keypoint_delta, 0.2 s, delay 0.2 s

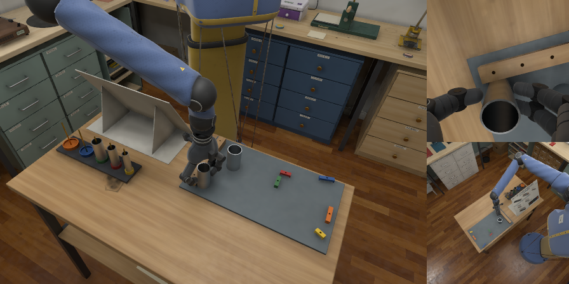R -17 803 656, 0 100 -1, 73 0 68, 46, tips 0 -35 159, 15 33 161, -15 33 161. Base. Camera 853, 2 70 72, 100 -3 0

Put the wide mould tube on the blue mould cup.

R500500500505500505495500495t500501500i500493500m500495500
